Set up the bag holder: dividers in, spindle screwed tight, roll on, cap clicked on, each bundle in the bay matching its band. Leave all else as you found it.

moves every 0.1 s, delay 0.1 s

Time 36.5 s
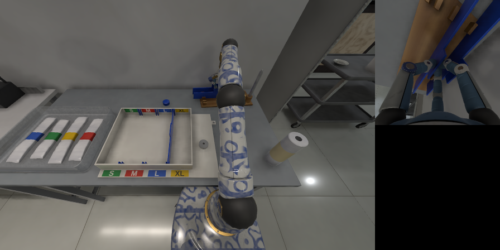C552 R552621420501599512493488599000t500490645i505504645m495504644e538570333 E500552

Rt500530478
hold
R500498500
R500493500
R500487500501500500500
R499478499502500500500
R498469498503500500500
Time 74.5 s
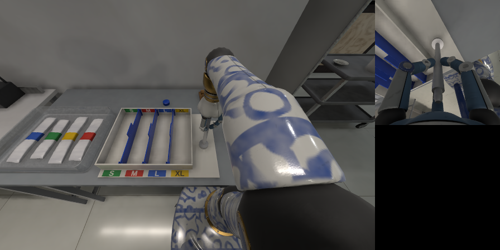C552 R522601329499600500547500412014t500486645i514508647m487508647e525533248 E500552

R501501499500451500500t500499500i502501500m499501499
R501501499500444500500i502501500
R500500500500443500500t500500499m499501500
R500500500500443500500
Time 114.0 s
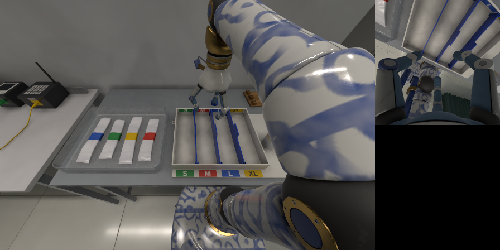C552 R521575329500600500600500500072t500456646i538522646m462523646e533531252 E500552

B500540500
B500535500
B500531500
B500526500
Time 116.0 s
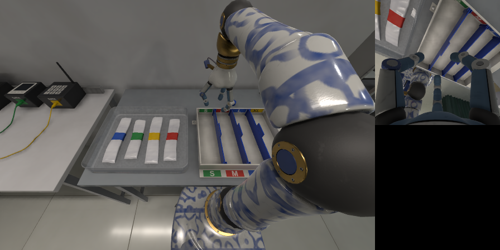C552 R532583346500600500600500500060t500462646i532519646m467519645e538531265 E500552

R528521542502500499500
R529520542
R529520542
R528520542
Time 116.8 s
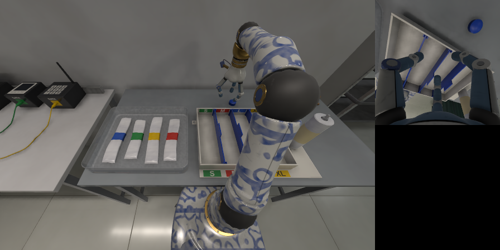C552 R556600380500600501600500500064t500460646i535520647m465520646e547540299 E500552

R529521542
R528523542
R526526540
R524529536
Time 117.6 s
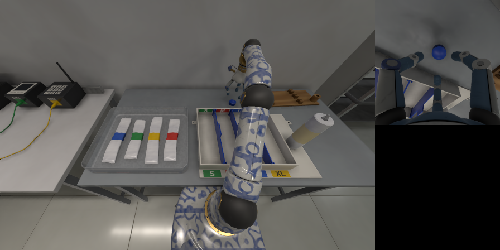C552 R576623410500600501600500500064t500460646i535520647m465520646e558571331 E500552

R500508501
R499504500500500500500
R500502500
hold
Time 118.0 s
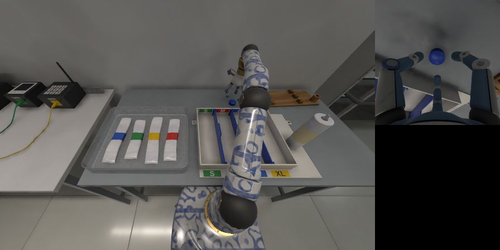C552 R576626410500600500600500500064t500460646i535520647m465520646e558572331 E500552

hold
hold
R501505497i499499500m501500500
R501512495t500509498i488493497m512493497
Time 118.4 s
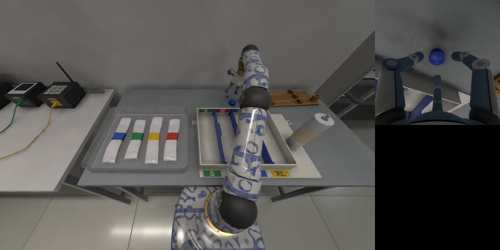C552 R576627410500600500600500500064t500460646i535520647m465520646e558571331 E500552

R501518495t500502500i498499500m502499500
R501522497t500508499i490494498m509495498
R501520498t500498501i503502501m497502501
R500514499
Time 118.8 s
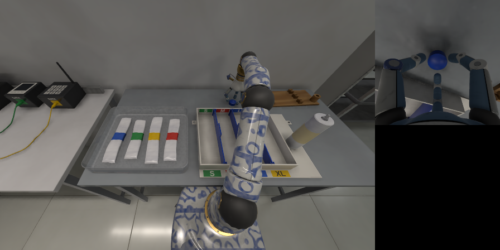C552 R577636409500600500600500500048t500467646i527516646m473516645e558569329 E500552

R500508499t500497501
R500505500m498501501
hold
hold
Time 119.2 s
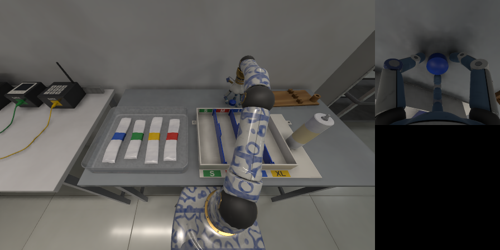C552 R577638408500600500600500500057t500464647i531518647m468518647e558569330 E500552

Rt500503500i498498500m502499500
Rt500505500i496497500m504497500
Rt500505500m504497500
Rt500505500i496498500m504497500
Rt500505500i496498500m505498500
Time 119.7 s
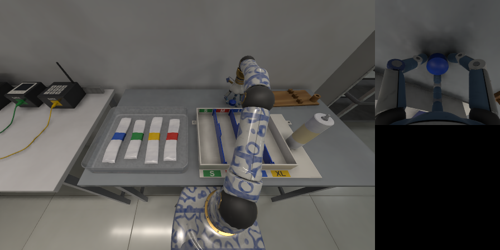C552 R577638408500600500600500500047t500469647i527516646m472516647e558569330 E500552

Rt500505500i496498500m505498500
Rt500505500i496498500m505498500
Rt500501499i499499499m501499499
Rt500513494i483490492m517490492
Rt500526487i468481480m531481480
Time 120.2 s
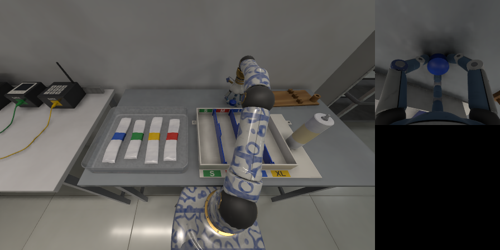C552 R577638408500600500600500500041t500472647i525515647m475515647e558569330 E500552

Rt500534481i460477470m540477470
Ri461477471
Rm538478471
Rt500532482
hold
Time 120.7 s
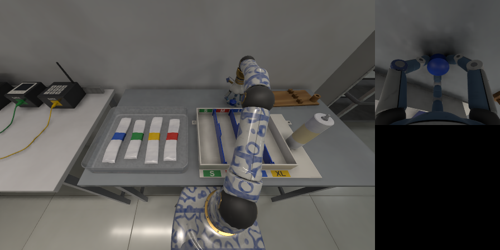C552 R577638408500600500600500500037t500475646i523515646m477513645e558569330 E500552

R500499500
R500493500
R500485500
R500471500501500500500
R501458499502500500500
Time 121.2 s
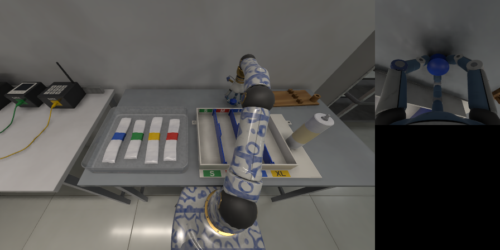C552 R577635408500600500600500500037t500475646i523515646m477513645e558569329 E500552

R504450494502500499500
R508449488
R515454478
R522462469500500500500i462475471m538479472
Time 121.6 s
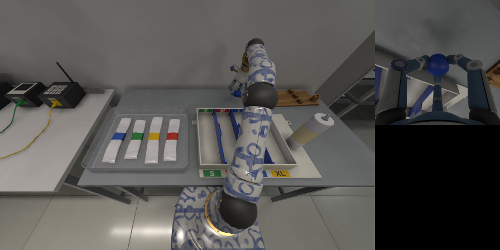C552 R578616406501600503600499500037t500475646i523515646m477513645e558564326 E500552

R527470461e511469466
R528476458
R529479457
R529480457
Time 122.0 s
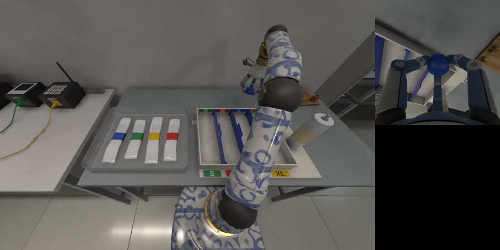C552 R589603391501600503600499500037t500474646i524514646m478514645e561552313 E500552

R530480457
R530480456498500501500
R530479456
R530479457
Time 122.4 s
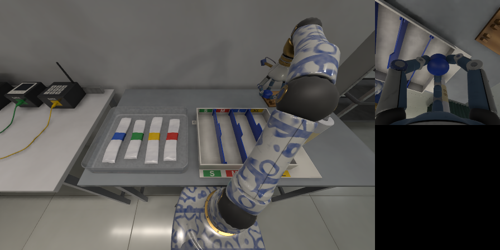C552 R602594371500600502600500500037t500474646i524514646m478514645e563543298 E500552

R530479457
R530480457
R530480457
R529480457
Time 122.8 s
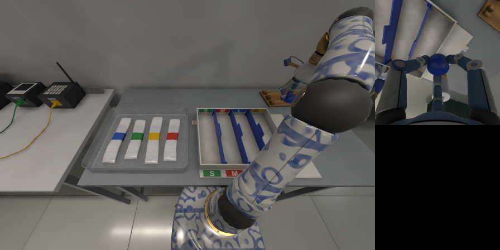C552 R613586355500600502600500500037t500474646i524514646m478514645e564540291 E500552

R530480457498501500500
R530480457
R530481457
R529483458
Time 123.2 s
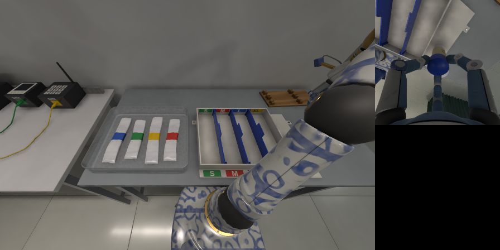C552 R627577334500600501600500500037t500474646i524514646m478514645e568539284 E500552

R524493465499500500500
R518505475
R509512487
R503513495
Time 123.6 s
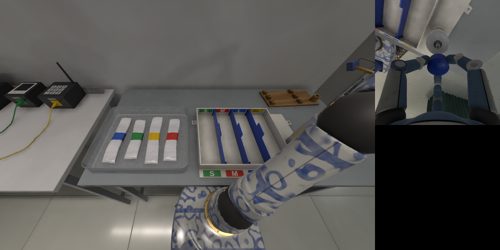C552 R636575321500600501600500500037t500474646i524514646m478514645e570539281 E500552

R500510499
R500506500
hold
hold
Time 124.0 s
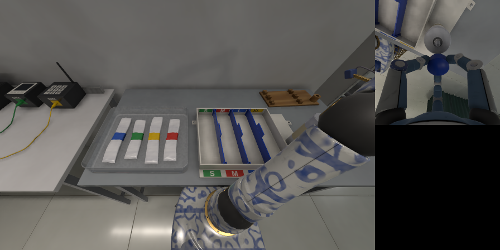C552 R637579320500600500600500500037t500474646i524514646m478514645e569538281 E500552

hold
R497499505
R494500510500500501500
R492500512
R493500512501500501500
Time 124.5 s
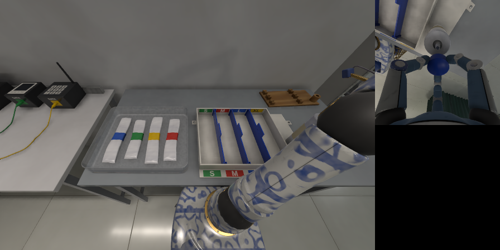C552 R636579322500600500600500500037t500474646i524514646m478514645e569539281 E500552

R493499512501500501500
R494500511
R495500508500500501500
R496499505
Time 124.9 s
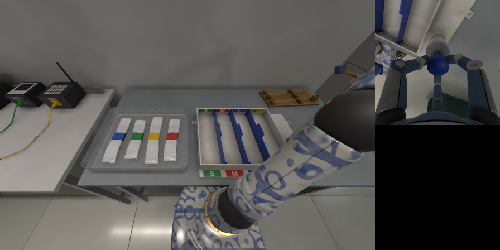C552 R633579327498600501600502500037t500474646i524514646m478514645e569539283 E500552

R498501502
R500503501
R500504500
R500504500
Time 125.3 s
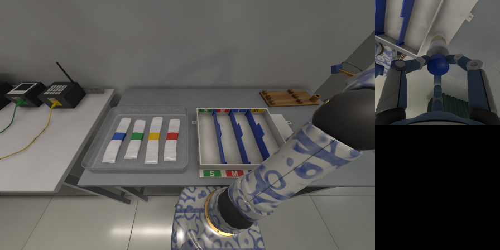C552 R632580329498600501600502500037t500474646i524514646m478514645e569539283 E500552

R500504500
R500504500
R500505500
R500505500
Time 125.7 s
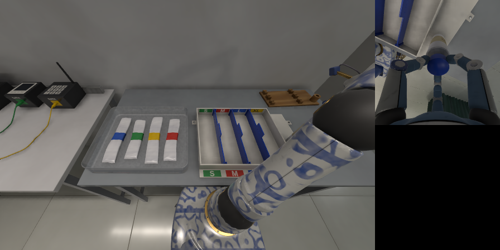C552 R632582329498600501600502500037t500474646i524514646m478514645e569539283 E500552

hold
R500501500
hold
hold
R499503500
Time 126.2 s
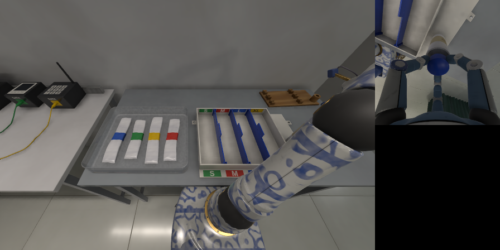C552 R632583329498600501600502500037t500474646i524514646m478514645e568539283 E500552

R499506500
R500509500
R500510501
R500513501
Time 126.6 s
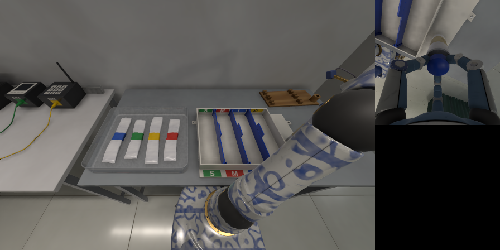C552 R632584328498600501600502500037t500475645i524514645m478514645e568538283 E500552

R500514501i461477472m537477472
R500515501
hold
R500515502
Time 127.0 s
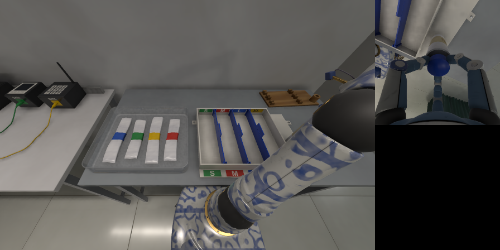C552 R632585329499600502600501500037t500475645i524515645m478514644e568538283 E500552

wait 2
R501510501
R501506501
R500502501
R500498501
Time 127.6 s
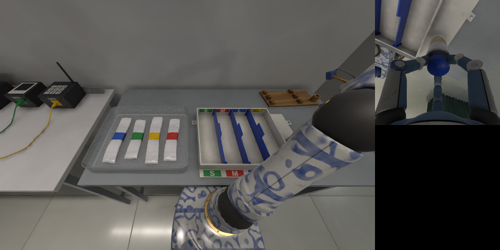C552 R632584328498600501600502500037t500475645i524515645m478514645e568538283 E500552

R500497501
R500496501
hold
hold
R499497501
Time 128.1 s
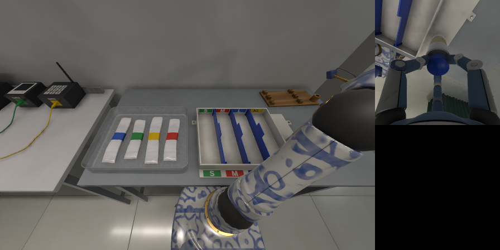C552 R632584328498600501600502500037t500474646i524514645m477513645e568539283 E500552

R499498501
hold
R500499501t500525487i469482481m531482481
Rt500509497i488493496m512493496
Rt500499500i500500501m500500501
Rt500499500i501500500m499500500
Rt500499499i501501499m499501499
Rt500499499i502501499m499501499
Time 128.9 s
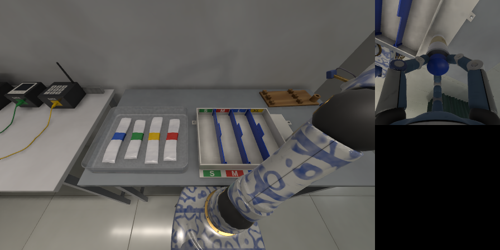C552 R632584329498600501600502500042t500472646i525516646m474515646e568539283 E500552

Rt500494500i505502500m496502500
Rt500492501i506503501m495503501
Rt500494501i504502501m495503501
hold
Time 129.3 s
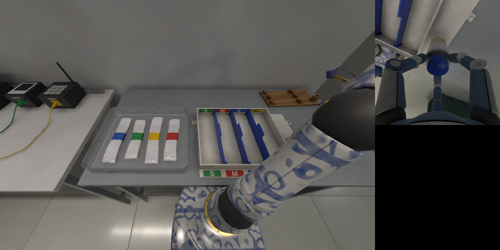C552 R632584329498600501600502500053t500465646i530518646m471517646e568539283 E500552

R500499499i501500500
R500494499
R500486500t500497500i503501500m498501500
R500473500t500491500i508504500m493504500
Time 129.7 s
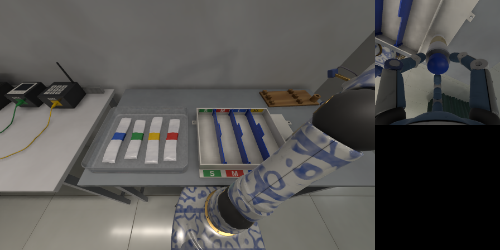C552 R632581329498600501600502500057t500464646i531518646m468518647e569539283 E500552

R497465501t500486500i512507500m489507500
R482470502t500484500i515509500m485508500
R464482505t500488500m488507500
R451497506t500493500i507504500
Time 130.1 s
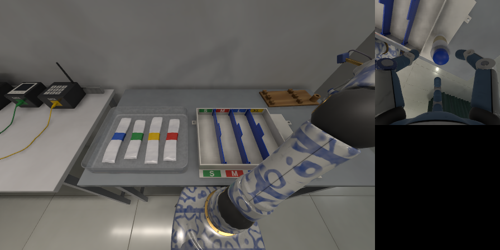C552 R625570330498600501600502500091t500446647i546527647m454526647e566538283 E500552

R448509506
R447515506500500500500
R446516507
R446516507
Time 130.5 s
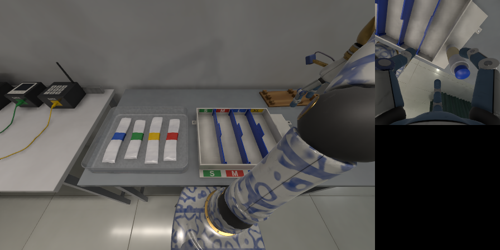C552 R603575332499600501600501499097t500444647i549528647m451528647e550532274 E500552

R447515507500500500500
R447515506
R447516506
R447516507501499500500
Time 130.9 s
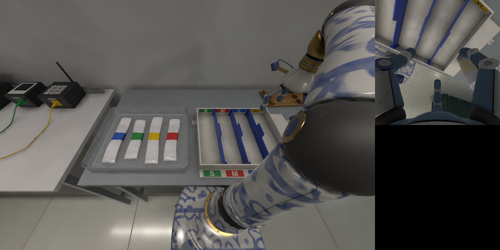C552 R580582335499600501600501499097t500444647i549528647m451528647e541531265 E500552

R448515507
R447515506500500500500e485500489
R447516507
R447516507
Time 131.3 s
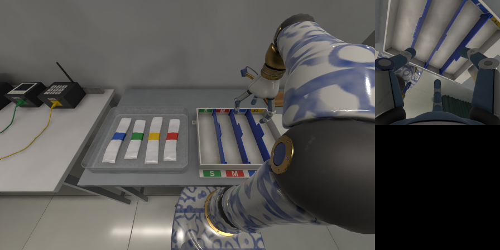C552 R561588338500600501600500500097t500444647i549528647m451528647e536531261 E500552

R447516507
R448516506501500500500
R447515507
R447515507
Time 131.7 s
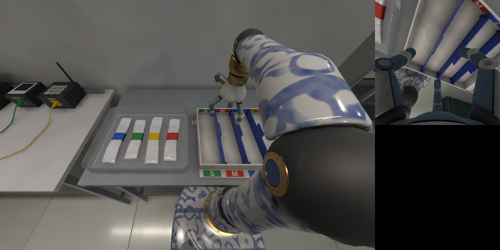C552 R536596341501600501600499499097t500444647i549528647m451528647e533531259 E500552

R447516507
R447516507
R447516507
R447516507
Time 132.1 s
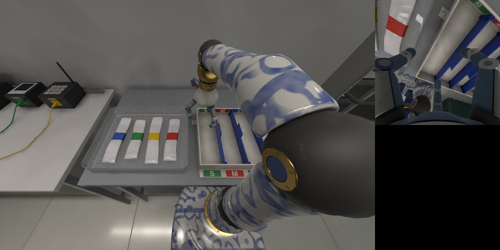C552 R514603344501600501600499499097t500444647i549528647m451528647e535531266 E500552

R448517507501500500500
R449520507
R452524507
R461528506
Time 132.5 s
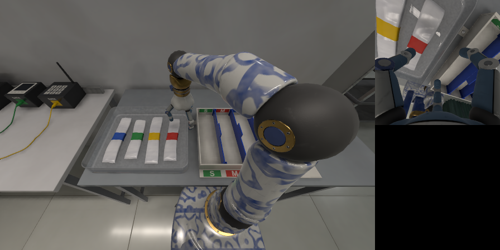C552 R492611347502600501600498499097t500444647i549528647m451528647e536533280 E500552

R473530504
R486525503
R495517502
R500510501
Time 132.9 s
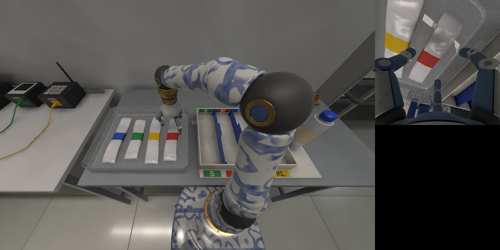C552 R485622348501600501600499499097t500444647i549528647m451528647e535535289 E500552

R501505500
hold
hold
hold
R500505498500501500500t500499500i501501500m499500500
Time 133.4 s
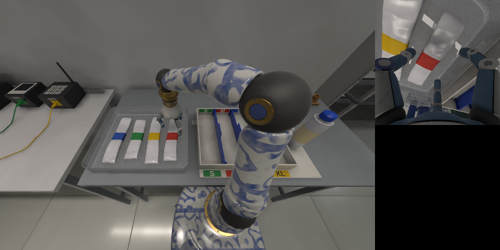C552 R485623348501600502600499499097t500444647i549528647m451528647e535535289 E500552

R501512497501504499500
R502519495501506499500e501502503
R502524495502506499500e501502505
R502525496
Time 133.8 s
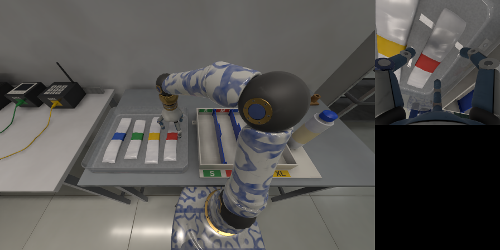C552 R485629347502600503600498493098t500443647i549529647m451528647e536536290 E500552

R501523498501502500500
R500517499
R500512500
R500507500
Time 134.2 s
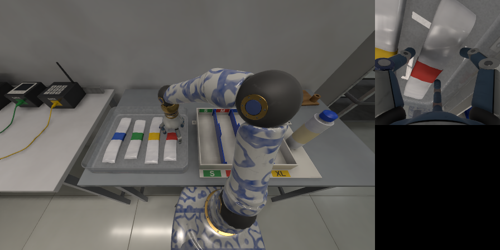C552 R486637346503600504599498490098t500443647i549529647m450528647e535537293 E500552

R500506500
hold
Rm500500501
Rt500499500
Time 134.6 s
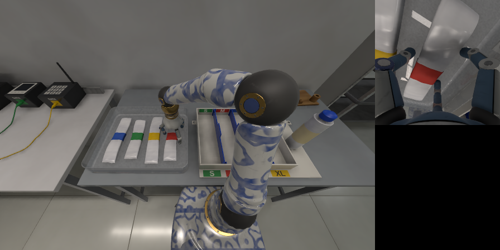C552 R485638346502600503600498490098t500443646i549529647m450529646e535537294 E500552

hold
Rt500502500i498499500m502499501
R500503500t500503500i496497500m505497501
R500500500t500506501i493496500m509495501
Rt500506500i494496500
Rt500505500i495497500m508495500
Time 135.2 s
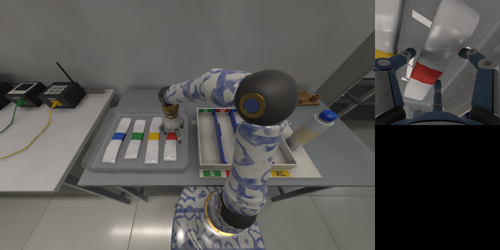C552 R485637346502600503599498490093t500445646i546527647m452528646e535537294 E500552

Rt500504500i496498500m507496500
Rt500506500i495497500m508495500
Rt500506500i495497500m508495500
Rt500506499i495497499m508495499
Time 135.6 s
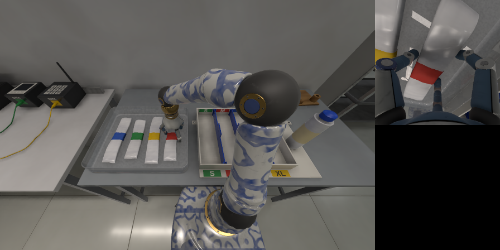C552 R485637346503600503600498490078t500452647i540523647m459524646e535537293 E500552

R501500501t500507499i495496499m507496499
R501496501i495496499m507496499
R500489500t500507500
R500477500i495496500m505496500
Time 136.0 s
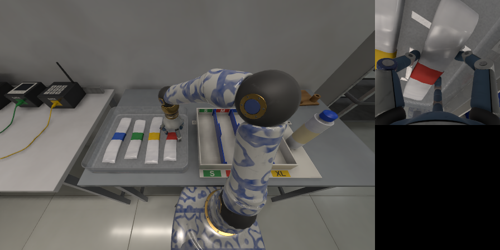C552 R486636346503600504600498490073t500453646i537523646m464522646e535536292 E500552

R500467500t500507500
R500466500t500508499i495495499
R500473500m504495499
R500483501
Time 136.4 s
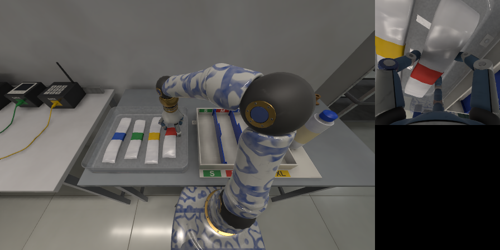C552 R486625346502600504600498490071t500454647i536523647m466522646e535534287 E500552

R500490500
R500495500t500507499i497496499m503496499
Ri498497500m502496500
R500499500t500506500m502497500
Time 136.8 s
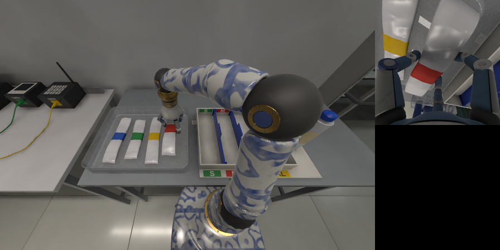C552 R486620346502600504600498490070t500454647i536523646m466522646e535534285 E500552

hold
Rt500506499
Rm502496499
Rt500505499i499497499m501497499
R500495500i499497500
R501489500499500500500t500506499i497496499m503496499
R504478501t500508499i495495499m505495499
